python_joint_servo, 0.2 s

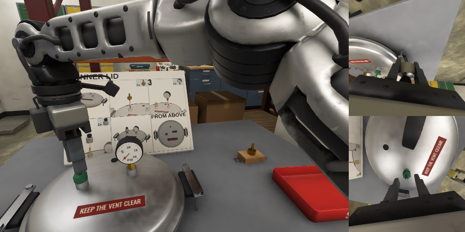R joints 130 -12 -121 57 -36 86 118, 454 85 134, 0 0 -100, -89 -46 0, 40. L joints -24 97 52 133 -76 78 -158, 360 265 120, 44 -24 -87, 48 88 0, 33. Torso joints 240. Base. Head -15 21. Camera 130 -25 333, 90 -25 -35, -27 -96 0
right.servo_j([2.265, -0.209, -2.109, 0.987, -0.637, 1.493, 2.055])
right.gripper.move(0.040)
left.servo_j([-0.412, 1.686, 0.912, 2.322, -1.333, 1.362, -2.762])
left.gripper.move(0.033)
torso.move(0.240)
base.move(0.000, 0.000, 0.000)
head.move(-0.269, 0.359)

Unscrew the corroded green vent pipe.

right.servo_j([2.243, -0.192, -2.123, 1.051, -0.652, 1.424, 2.080])
right.gripper.move(0.034)
left.gripper.move(0.000)
